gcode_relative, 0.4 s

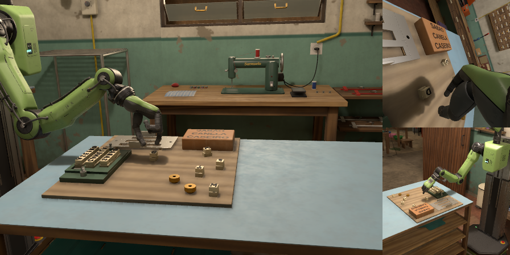R 605 -296 77, 13 -47 -87, 97 26 1, 13, tips 15 27 124, 15 67 126, 7 44 74, -10 40 66. Base. Camera 821 -1308 407, -9 96 -27, 100 8 -3

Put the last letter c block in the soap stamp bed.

G91 G1 X97.5 Y35.1 Z0.0 A-1.0 B0.3 C8.2 S13.0
